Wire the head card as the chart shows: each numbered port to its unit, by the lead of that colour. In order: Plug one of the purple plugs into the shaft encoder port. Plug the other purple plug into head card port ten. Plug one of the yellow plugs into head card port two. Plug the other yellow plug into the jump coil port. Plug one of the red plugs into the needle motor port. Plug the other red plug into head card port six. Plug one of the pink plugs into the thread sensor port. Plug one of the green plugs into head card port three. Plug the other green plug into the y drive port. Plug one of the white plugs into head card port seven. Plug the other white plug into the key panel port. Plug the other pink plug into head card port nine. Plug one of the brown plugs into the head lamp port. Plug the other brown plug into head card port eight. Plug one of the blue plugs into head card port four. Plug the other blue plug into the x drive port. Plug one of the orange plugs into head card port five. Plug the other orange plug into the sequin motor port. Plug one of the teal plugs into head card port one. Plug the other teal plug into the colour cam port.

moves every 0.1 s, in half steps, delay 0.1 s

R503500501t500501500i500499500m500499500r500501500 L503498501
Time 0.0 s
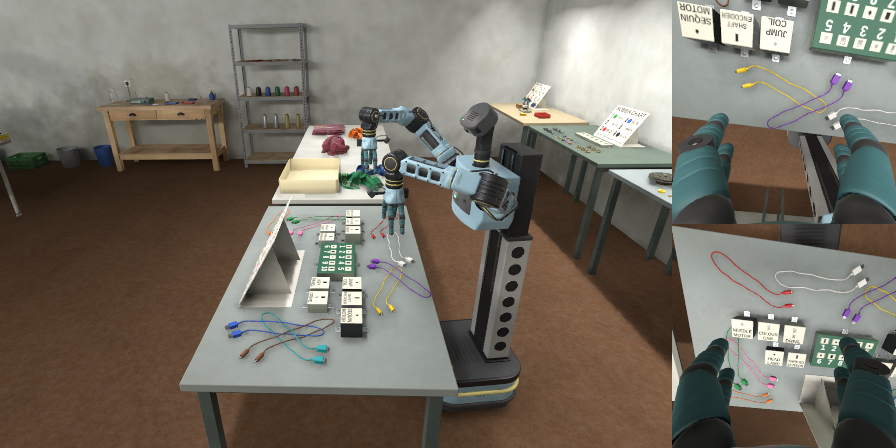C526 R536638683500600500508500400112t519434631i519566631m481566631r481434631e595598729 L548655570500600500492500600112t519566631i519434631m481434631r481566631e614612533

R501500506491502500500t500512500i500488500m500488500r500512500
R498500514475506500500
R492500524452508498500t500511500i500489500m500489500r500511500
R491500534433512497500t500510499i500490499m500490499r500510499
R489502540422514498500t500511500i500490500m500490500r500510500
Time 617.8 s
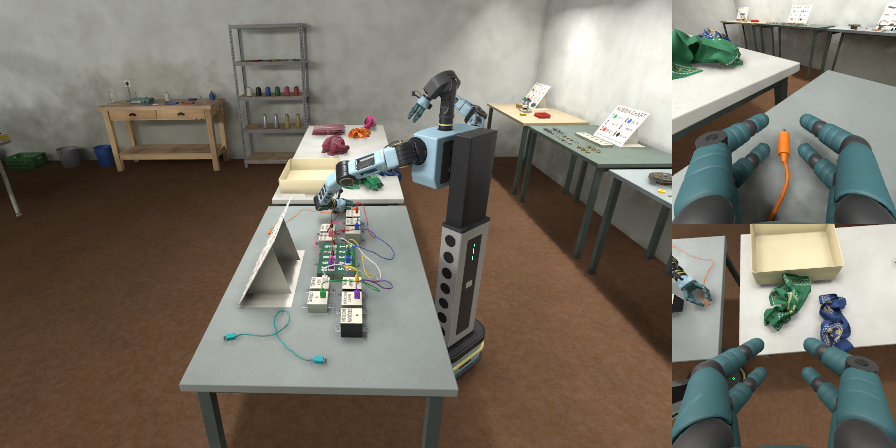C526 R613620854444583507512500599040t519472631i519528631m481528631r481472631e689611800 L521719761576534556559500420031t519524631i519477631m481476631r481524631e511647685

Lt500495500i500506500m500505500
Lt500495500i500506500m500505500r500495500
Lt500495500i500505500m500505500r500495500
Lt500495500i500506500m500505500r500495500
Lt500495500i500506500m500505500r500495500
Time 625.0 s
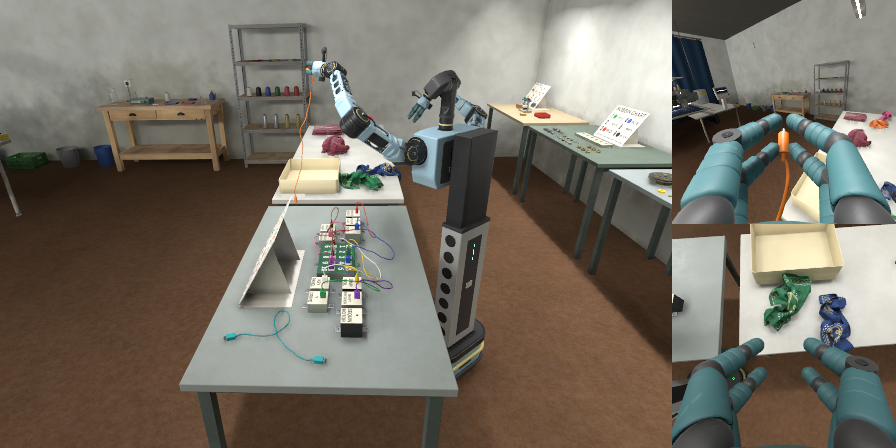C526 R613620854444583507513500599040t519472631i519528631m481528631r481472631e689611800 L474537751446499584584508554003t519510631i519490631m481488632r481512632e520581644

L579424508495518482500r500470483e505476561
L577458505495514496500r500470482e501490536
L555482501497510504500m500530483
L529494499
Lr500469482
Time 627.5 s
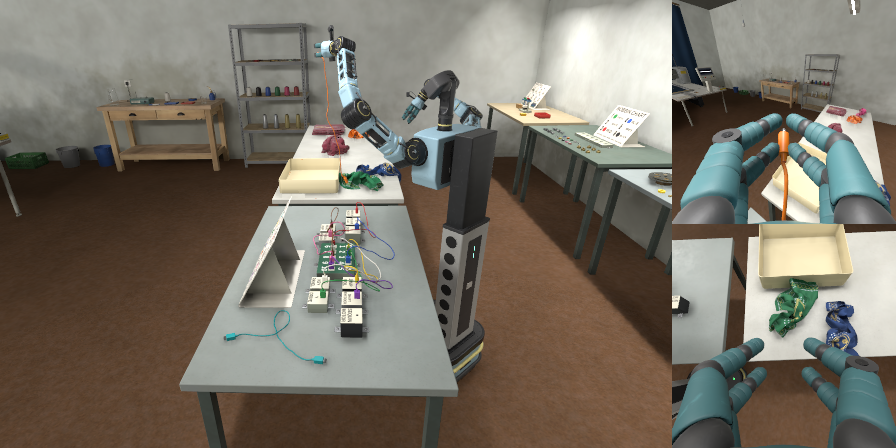C526 R602620850444582503507501600040t519472631i519528631m481528631r481472631e680611799 L484522742451509587587500549003t519510631i519490631m481488632r481512632e520576644

B485529552
Lm500536476 B483532558
B481535565
B479538570
B478541575
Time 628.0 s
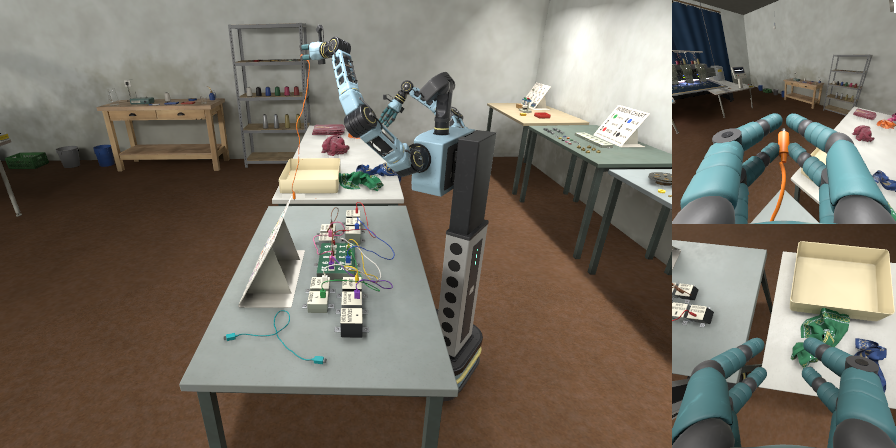C526 R565620825444583493488501599040t519472631i519528631m481528631r481472631e652611791 L469522697435509576576500565003t519510631i519490631m481488632r481512632e524576608

Lr500464475 B477543579
B475545583
B474546585
B473547587
Lm500536475 B473547588
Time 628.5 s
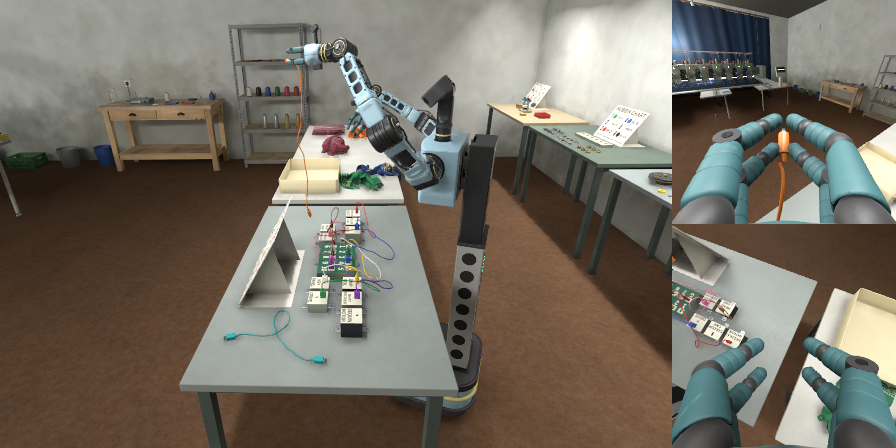C526 R520620777448583477460500592040t519472631i519528631m481528631r481472631e613611769 L464522627417509554555500584003t519510631i519490631m481488632r481511632e542576558

B473547588
B474547587
B474547585
B475545583
B476543580
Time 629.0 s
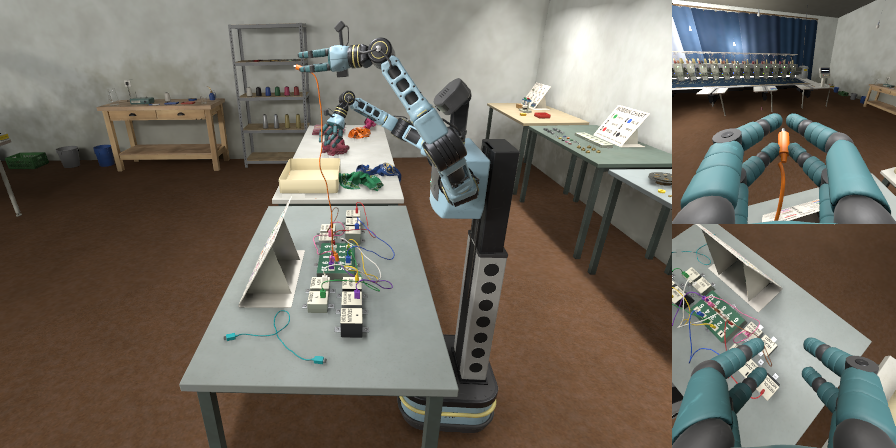C526 R488620712458583462434500575040t519472631i519528631m481528631r481472631e579611733 L482522552404508526526499597003t519510631i519490631m481489632r481511632e577576511

B477541576
B479539571
B481536566
B483533561
B484530554
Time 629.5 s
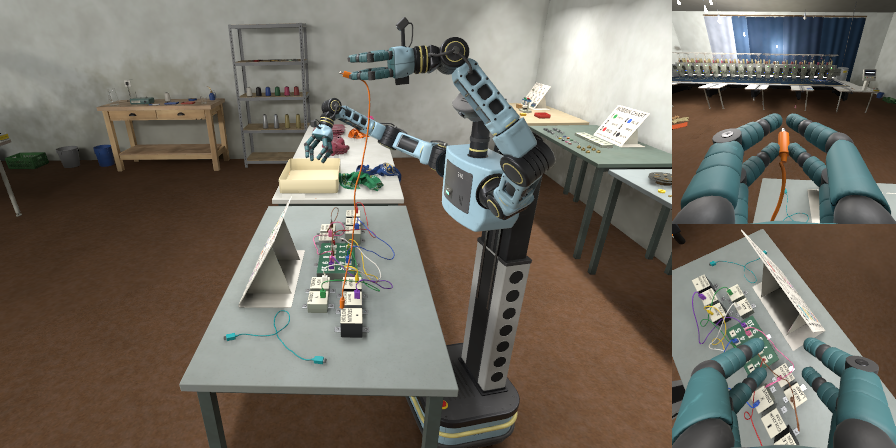C526 R479619652469583453416500555040t519472631i519528631m481528631r481472631e561611696 L515522496400508500500499600003t519510631i519490631m481489632r481511632e617576481

B486526547
B489522539
B492517532
B494513523
B496508515
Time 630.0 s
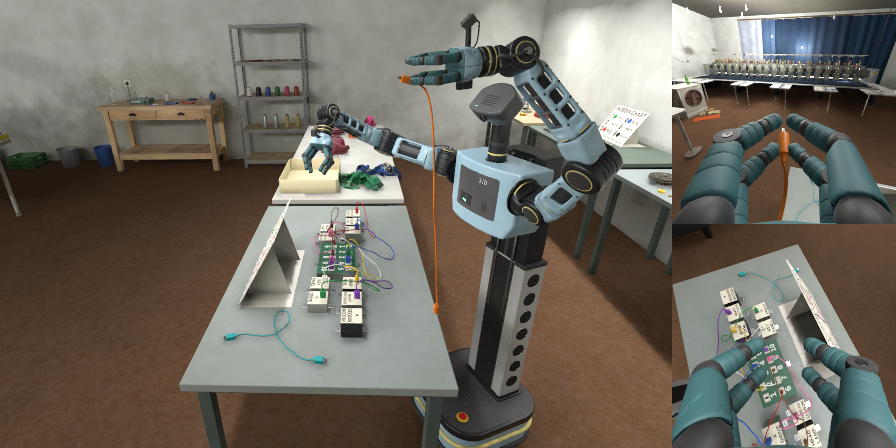C526 R481619615477583449409500541040t519472631i519528631m481528631r481472631e554611672 L542522466402508484484499599003t519510631i519490631m481489632r481511632e645576469

B498504507
hold
hold
hold
L504498500
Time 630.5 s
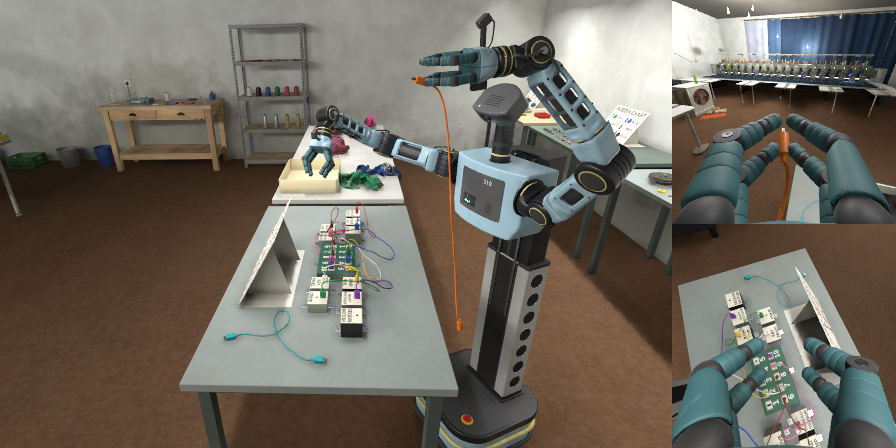C526 R481620609479583448408500538040t519472631i519528631m481528631r481472631e554611667 L546522462402508481481500598003t519510631i519490631m481489632r481511632e650576467

hold
hold
hold
hold
hold
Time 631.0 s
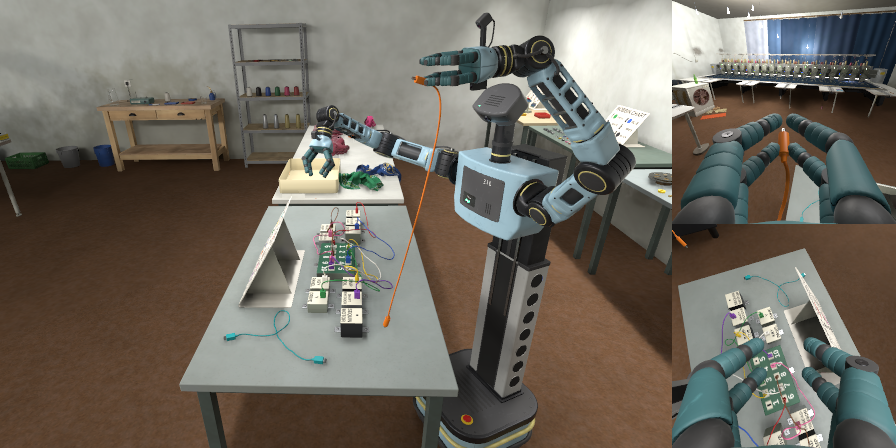C526 R482620609479583448408500538040t519472631i519528631m481528631r481472631e554611668 L547522462402508481481499598003t519510631i519490631m481489632r481511632e650576467

L503498505500502500500
L501496529500512496500
L497494556501526493500
L499496575501544488500
L502496582503560489500
